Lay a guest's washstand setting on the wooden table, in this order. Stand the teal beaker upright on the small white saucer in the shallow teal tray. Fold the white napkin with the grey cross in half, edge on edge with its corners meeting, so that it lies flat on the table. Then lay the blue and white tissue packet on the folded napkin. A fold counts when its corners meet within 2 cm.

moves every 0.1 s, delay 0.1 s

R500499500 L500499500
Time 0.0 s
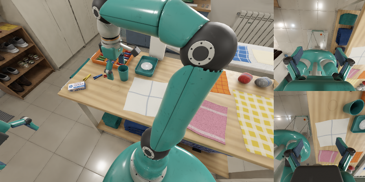C553 R480593346500600500534500594096e536536300 L417597270500600500534500594096e452542207

R501501503501502501500
R501505509501505501500
R501509516502508502500
R500513522504512503500
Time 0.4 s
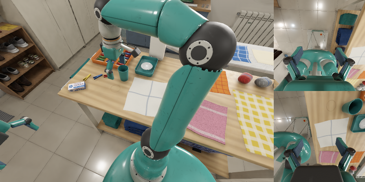C553 R480594348499600501538500592096e535536300 L417597270500600500534500594096e452542208

R501516526505515504500
R502518528505516505500
R502518529505516505500
R501517529505516505500
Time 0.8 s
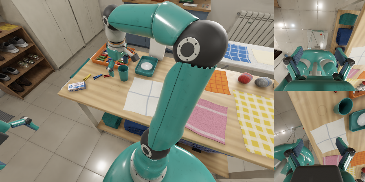C553 R481602360493599508558497581096e532536301 L417597270500600500534500594096e452542207

R501517528506516504500
R501518528506516504500
R501518528505517505500
R501517529505517505500
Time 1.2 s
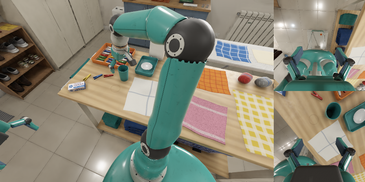C553 R481610372490598517576496565096e529537305 L417597270500600500534500594096e452542207

R501518530506516505500
R501519530506516505500
R501523529505515504500
R500526529505514504500
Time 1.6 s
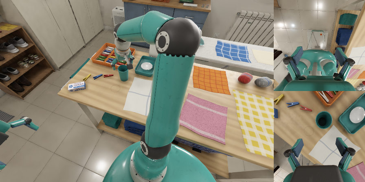C553 R481619385488596527590499544096e525539312 L417597270500600500534500594096e452542207

R499525523504511503500
R499520515
R499511507501502501500
R500504502
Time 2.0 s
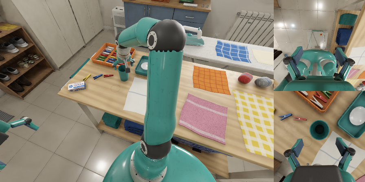C553 R481630394489594532595500532096e521543320 L417597270500600500534500594096e452542207

hold
hold
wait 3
R501497499
hold
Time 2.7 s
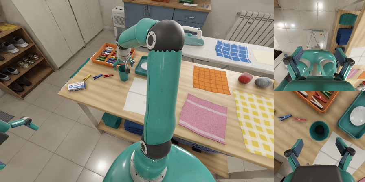C553 R481630394489594532595501531096e520543320 L417597270500600500534500594096e452542207

R500498500
hold
hold
R500507503
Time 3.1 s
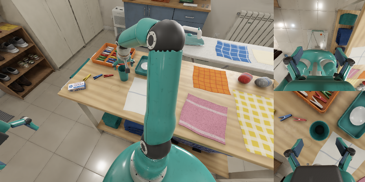C553 R481630394489594532595501531096e521543320 L417597270500600500534500594096e452542207

R499515506500500499500
R498523509
R497528510
R497529510
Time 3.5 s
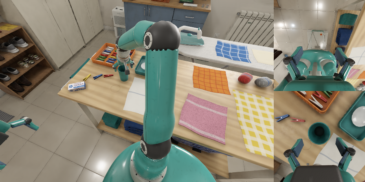C553 R480636397490594532595500531096e518546324 L417597270500600500534500594096e452542207

R498526510
R498521508
R498516506
R499508503
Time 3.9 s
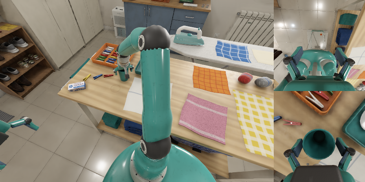C553 R479648401490594532595500531096e515551332 L417597270500600500534500594096e452542207

hold
R501499499
R501499499500500500462
hold
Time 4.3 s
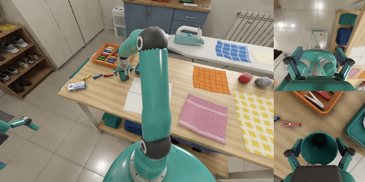C553 R478650402490594532595500531096e514553333 L417597270500600500534500594096e452542207

hold
hold
hold
hold
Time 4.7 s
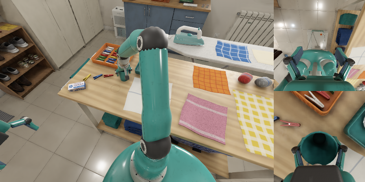C553 R478650402490594532595500531069e514553333 L417597270500600500534500594096e452542207

hold
hold
hold
hold
R500489500
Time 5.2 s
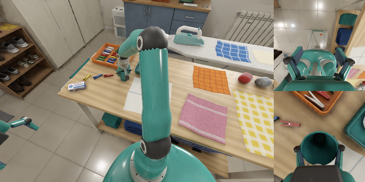C553 R478650402490594532595500531067e514553333 L417597270500600500534500594096e452542207

R501477500
R503463502
R507456505500501500500
R519458512500504500500
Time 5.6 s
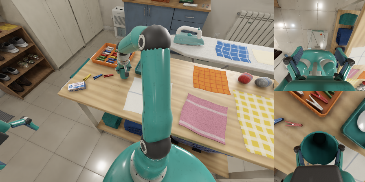C553 R479642402490594532595499531067e516550330 L417597270500600500534500594096e452542207

R531467520500507500500
R539481527500509500500
R543492530500510500500
R545498531501510500500
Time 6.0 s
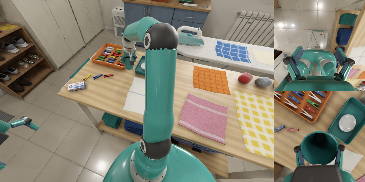C553 R491628410492594533597500523067e520548328 L417597270500600500534500594096e452542208

R545499531501510500500
R545500530500510499500
R543504529500509499500
R534516524501508500500
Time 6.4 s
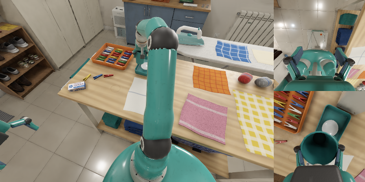C553 R510628424497594533600500508067e523555335 L417597270500600500534500594096e452542207

R524526517501506500500
R513527509
R505521503
R501511499
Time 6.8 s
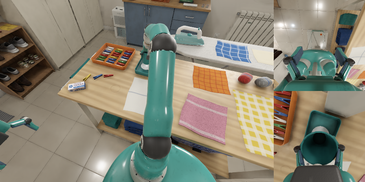C553 R521637431500594534600500499067e525563343 L417597270500600500534500594096e452542207

hold
hold
hold
R500505502
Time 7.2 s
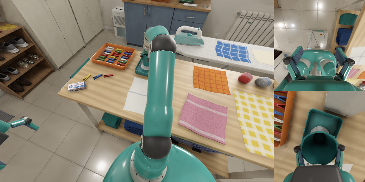C553 R521640431500594534600500499067e525563343 L417597270500600500534500594096e452542207

R500511503
R501514503
R501512502
R500509501
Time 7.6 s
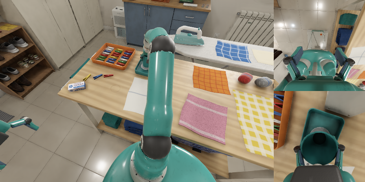C553 R521645432500594534600500499067e525566345 L417597270500600500534500594096e452542207

R500507500500500500528
R500504499
hold
hold
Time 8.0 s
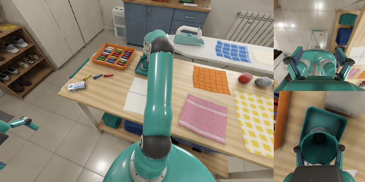C553 R521648433500594534600500499071e525567346 L417597270500600500534500594096e452542207

hold
hold
hold
hold
R500490497
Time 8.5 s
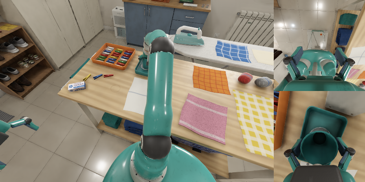C553 R521648433500594534600500499096e525567346 L417597270500600500534500594096e452542207

R500480493
R500467488
R499460482
R493464472
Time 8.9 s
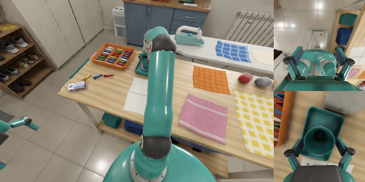C553 R521641430500594534600500500096e525562342 L417597270500600500534500594096e452542207

R486475463499501500500
R481488457499503500500
R478498454498506501489
R477506454495513503500
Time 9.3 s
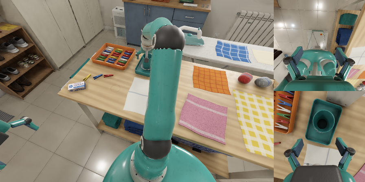C553 R516630415501594534600500497096e525549329 L417597270500600500534500594096e452542208

R478510455493521504476
R480514457491527505500
R481515460490531506473
R483515465489532506500
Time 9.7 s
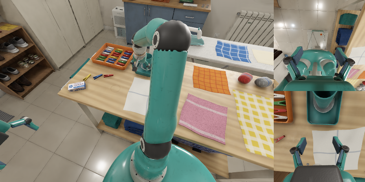C553 R506634395504597525595504469074e524543321 L417597270500600500534500594096e452542208

R484515468489532506488
R486515470490531506500
R487513472491529506489
R489510478493522505500
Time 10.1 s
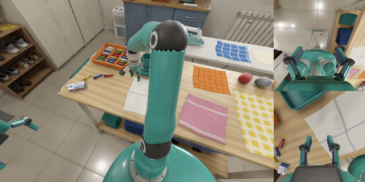C553 R499641381504600508570503428048e523544321 L417597270500600500534500594096e452542207

R493506485495515503500
R497503493
R499500497499502501500
hold
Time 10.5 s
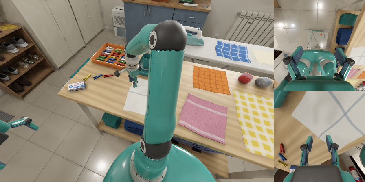C553 R496644374500600500550500413043e522544321 L417597270500600500534500594096e452542207

R501498500500500500500
hold
R500500501
R501506502500499500500
R503514504500498500500
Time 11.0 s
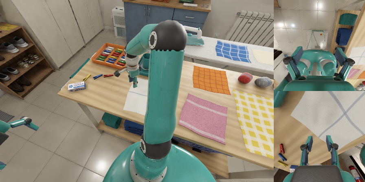C553 R496644374500600500550500413043e522544322 L417597270500600500534500594096e452542207

R504523505500498500500
R504527506500498500500
R503524504
R502517501501499500500
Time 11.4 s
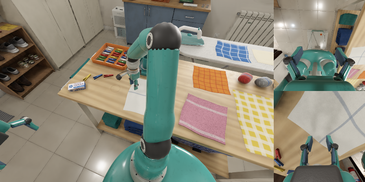C553 R497655376500600499552499415043e520549329 L417597270500600500534500594096e452542207

R501508499
hold
hold
R500499500
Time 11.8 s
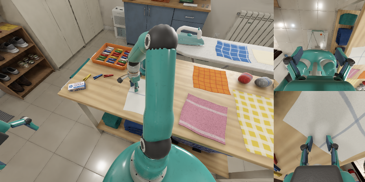C553 R497659376500600500553500415043e520550330 L417597270500600500534500594096e452542207

R500501500
R500503500
R500504500
R500504500
R500499500
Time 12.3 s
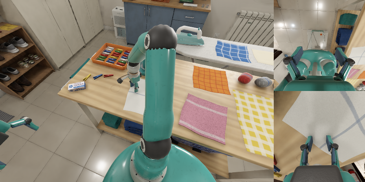C553 R497660376500600501553500415043e520550331 L417597270500600500534500594096e452542208

hold
hold
hold
hold
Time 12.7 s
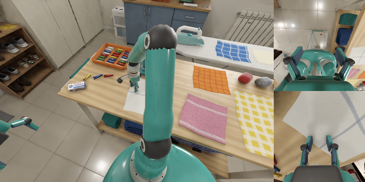C553 R497659376500600500553500415043e520550330 L417597270500600500534500594096e452542207

hold
R501501499
R501502499500500500490
R502502498
R503501496499500500490
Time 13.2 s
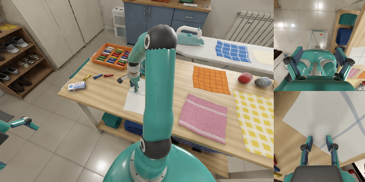C553 R497660376500600501553501415043e520550331 L417597270500600500534500594096e452542208

R503501495500500500490
R503502496500500499490
R504502495500500499490
R504502495499500500490
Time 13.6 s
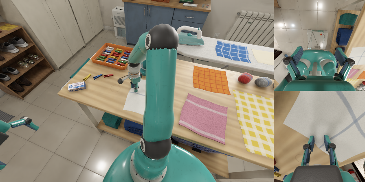C553 R498659375500600501553501415029e520549330 L417597270500600500534500594096e452542208

R504502495499500500490
R504502494499500500490
R504502494500500499490
R503502495
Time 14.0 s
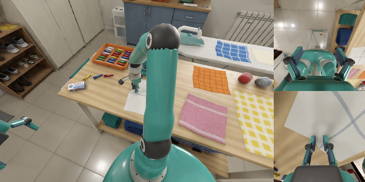C553 R499659373500600500553500415023e521549328 L417597270500600500534500594096e452542208

R502502497499500500492
R501502498499500500493
R501502499
R501502499500500500495
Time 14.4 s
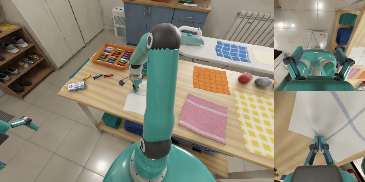C553 R500660372500600500553500415003e521548328 L417597270500600500534500594096e452542208

hold
hold
R503497499496500503500
R505491499491499507500
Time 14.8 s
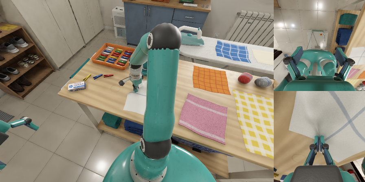C553 R500660372500600501553501415002e521548328 L417597270500600500534500594096e452542208

R506484499487498512500
R508478498483497515500
R510476498481495517500
R513476498481492518500
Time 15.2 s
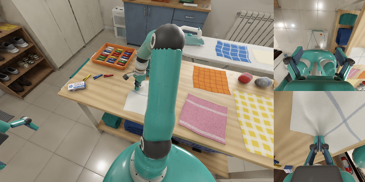C553 R503654371485597482556494417002e525549329 L417597270500600500534500594096e452542208

R516478497481489518500
R520480496482487517500
R523483495485483515500
R526486493488479513500
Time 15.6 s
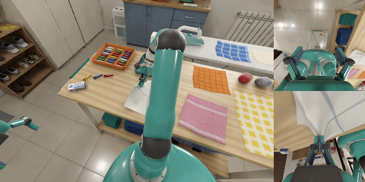C553 R509644370466582454570489429002e529557337 L417597270500600500534500594096e452542207

R526490492491476510500
R526493493495474507500
R526496494499473506500
R525499494502473506500
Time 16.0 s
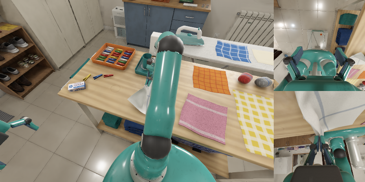C553 R520639367473569433591495458002e532564343 L417597270500600500534500594096e452542207

R524502495506474506500
R524504496510476508500
R524507496513479511500
R524510495514481513500
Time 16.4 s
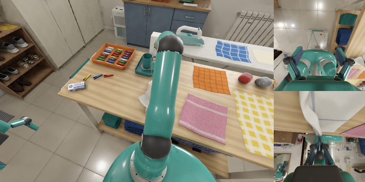C553 R531641365491573432600507495002e532563342 L417597270500600500534500594096e452542207

R523513496515484516500
R522515497514488520500
R521516498512492523500
R519517498510494524500
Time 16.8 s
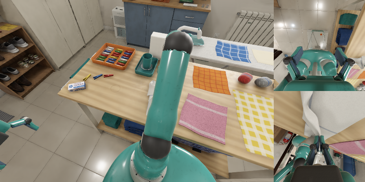C553 R541646364486584447593529522002e536558336 L417597270500600500534500594096e452542208

R516518498508495524500
R514518499507496523500
R510514500506497518500
R506509500504498513500
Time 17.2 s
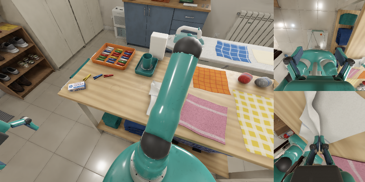C553 R548655363460580455575556534002e546564338 L417597270500600500534500594096e452542208

R503504499
R501501499501500502500
R500499500
hold
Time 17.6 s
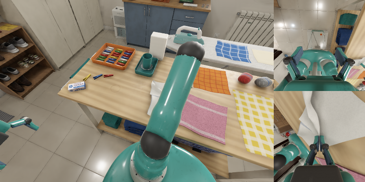C553 R550657363451576458568564537002e550567339 L417597270500600500534500594096e452542207

hold
R500496500499500500516
R501493501499500500522
R505486504
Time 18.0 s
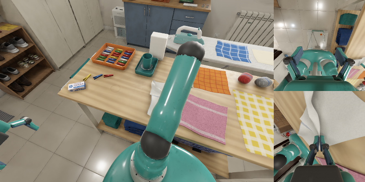C553 R550657363451576457568564537006e550567339 L417597270500600500534500594096e452542207

R507478507501499499531
R501473507505491494500
R491472506509482489519
R481478503513476485500
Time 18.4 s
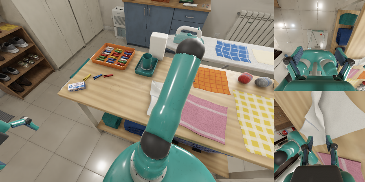C553 R550647366460581458567558546042e547563337 L417597270500600500534500594096e451542207

R476486500514473483520
R474489499515472482500
R474488499515472482519
R474488499515473483500
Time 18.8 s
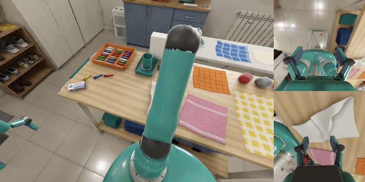C553 R540641366499595468552528581068e534549326 L417597270500600500534500594096e452542207

R475489500514476484513
R481492500510481488500
R487494500507487492500
R494496501504493496500
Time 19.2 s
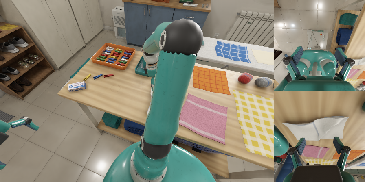C553 R531638366526596490526503597084e528541315 L417597270500600500534500594096e452542208

hold
hold
hold
hold
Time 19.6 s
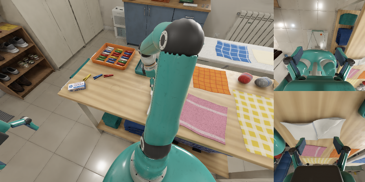C553 R529637366529596493522500598084e528540313 L417597270500600500534500594096e452542207

R499506500500500504491
R497513501501500508473
R495522502502499512500
R493528502504498515461
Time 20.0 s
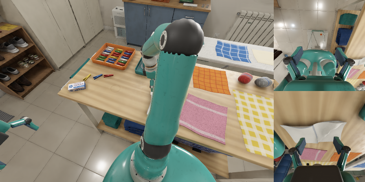C553 R528641366521598494522501598082e528540314 L417597270500600500534500594096e452542207

R493531503504499515500
R495530503503499512477
R497525501502499508500
R499517500
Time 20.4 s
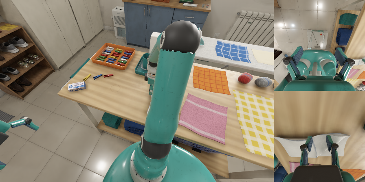C553 R526655367502600499520501598044e529543319 L417597270500600500534500594096e452542207

R500507499
R500501500
hold
hold
R500499500
